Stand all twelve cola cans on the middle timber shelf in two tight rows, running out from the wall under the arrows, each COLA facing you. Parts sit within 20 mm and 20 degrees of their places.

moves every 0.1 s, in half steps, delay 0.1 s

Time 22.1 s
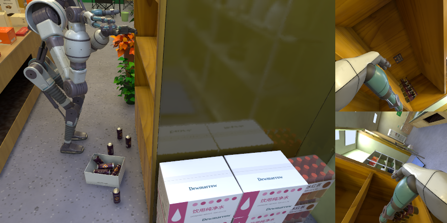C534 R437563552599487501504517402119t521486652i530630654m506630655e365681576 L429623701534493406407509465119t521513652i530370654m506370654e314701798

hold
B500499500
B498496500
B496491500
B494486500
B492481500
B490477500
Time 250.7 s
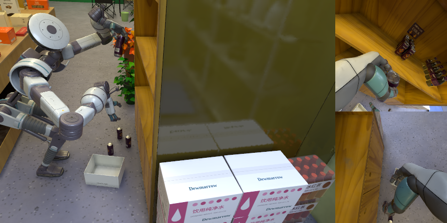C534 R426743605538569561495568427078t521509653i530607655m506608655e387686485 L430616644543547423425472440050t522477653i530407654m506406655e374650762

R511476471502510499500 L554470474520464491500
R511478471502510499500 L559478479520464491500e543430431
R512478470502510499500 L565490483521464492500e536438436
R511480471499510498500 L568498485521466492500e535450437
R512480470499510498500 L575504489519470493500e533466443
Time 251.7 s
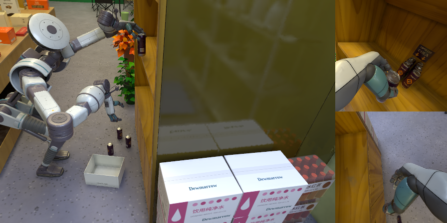C534 R432734590550568553483568428078t521509653i530607655m506608655e378681476 L466613641575556465458499409050t522477653i530407654m506406655e390630736

R505492487 L545502510
R504496489497502499500 L530500508t502470493
R502498495 L515500504
R500500500500502500500
hold
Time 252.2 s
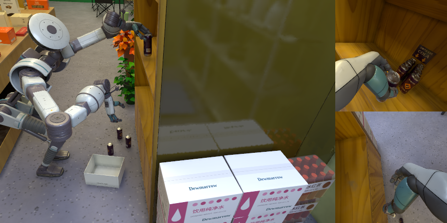C534 R433733587552569551482567428078t521509653i530607655m506608655e378680475 L472613642576556466459499409050t521477653i530407654m506406655e391632735

R500500500
hold
L500498500502500499500
hold
R499498498
hold
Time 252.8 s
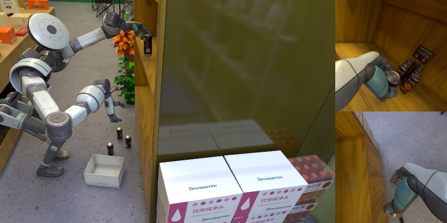C534 R433733588552569551481567428078t521509653i530607655m506608655e378680476 L473613642576556466459500409050t521477653i530407654m506406655e391632735

hold
R500500500
hold
L503500501
L513504505499498503500
L530510508498496505500
L547514511499496507500e507506492
L559514512e506502490
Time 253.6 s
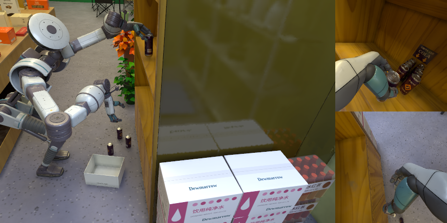C534 R433733587552569551481567428078t521509653i530607655m506608655e378680475 L477615643575557467461499408050t521477653i530407654m506406655e392633734

L560510514e506504493
L554506512
L545506510
L532506507
L520508504
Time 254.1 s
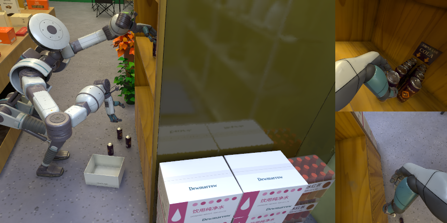C534 R433733587552569551481567428078t521509653i530607655m506608655e378680475 L490617646574559467461498408050t521477653i530407654m506406655e394634732

L510508502
L503506501
L499504503
hold
hold
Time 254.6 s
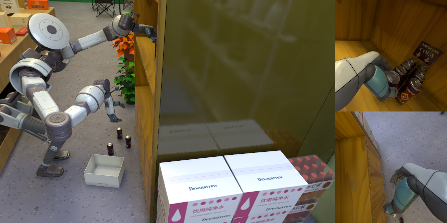C534 R433733587552569551481567428078t521509653i530607655m506608655e378680475 L492619647575558467461498408050t522477653i530407654m506406655e394636732

L502504499
hold
L500500500
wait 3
L500498500t501470493i499519496
hold
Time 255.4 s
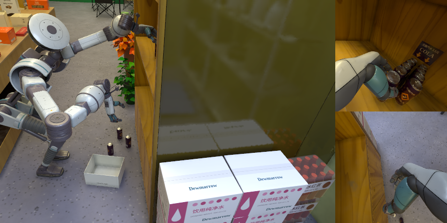C534 R433733587552569551481567428078t521509653i530607655m506608655e378680475 L492619647574558467461498408050t521477653i530407654m506406655e394636732

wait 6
L500500500t501475495i500516497m501510497
Lt500491499i500506499m500504499
Lt500501500i500499500m500499500
hold
Li500499500m500499500
Lt500499500i500499500m500499500
Lt500502500i500497500m500497500
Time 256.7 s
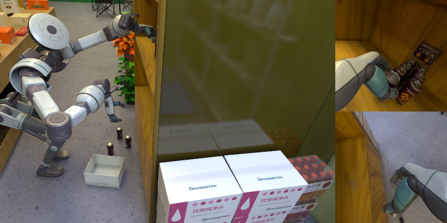C534 R433733587552569551481567428078t521509653i530607655m506608655e378680475 L492619647574558467461498408054t521480653i530406654m506405655e394636732

Lt500505500i500494500m500495500
Lt500505500i500495500m500496500
Li500498500m500499500
Lt500501500
Lt500499500
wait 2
L493496503
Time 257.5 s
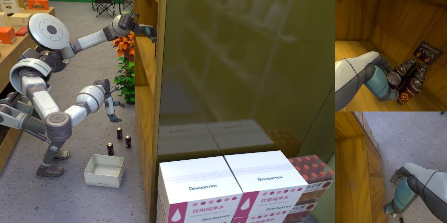C534 R433733587552569551481567428078t521509653i530607655m506608655e378680475 L492619647574558467461498408063t521484653i530401654m506401655e394636732

L483490506
L468480513
L458476515
L443472520498504501500e474488534
L432472519496510502500e470492540
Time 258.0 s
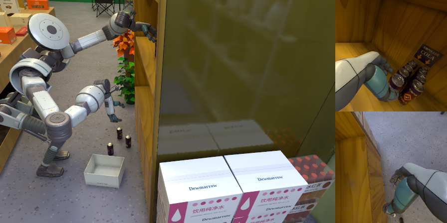C534 R433733587552569551481567428078t521509653i530607655m506608655e378680475 L484614650574558467460498408063t521484653i530401654m506401655e391634736

L420474518495516503500e465502552
L413484512491520504500e466514554
L409496508488526503500e460522561
L408506501486532504500e457532564
L407514500484536503500e455544568
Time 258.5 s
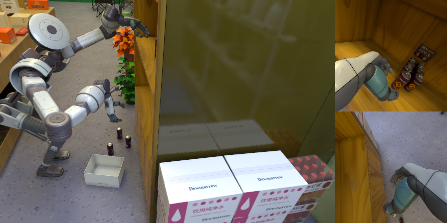C534 R433733587552569551481567428078t521509653i530607655m506608655e378680475 L464611652567556451446491416062t521484653i530401654m506401655e384637747

L408526497482538504500e452554567
L415534498481538502500e447562569
L420546498481538502500
L425556500480538500500
L429566500479538499500
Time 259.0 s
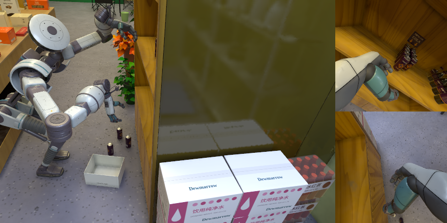C534 R433733587552569551481567428078t521509653i530607655m506608655e378681475 L439620650544546423421479442062t521484653i530401654m506401655e368654768

L435580502481536498500e413588568
L444590502480534496500e400584565
L453598502480532496500e390580563
L461608505480530496500e388576553
L469614506482528495500e387566547
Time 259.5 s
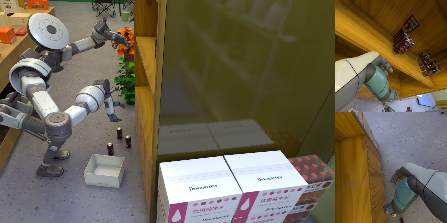C534 R433733587552569551481567428078t521509653i530607655m506608655e378680475 L425640650524533409409475467062t521484653i530401654m506401655e349671781

L474618506482524495500e390550539
L477620507484522494500e397536531
L482612509484518494500e413526521
L489574505489510496500e448514511
L497532504
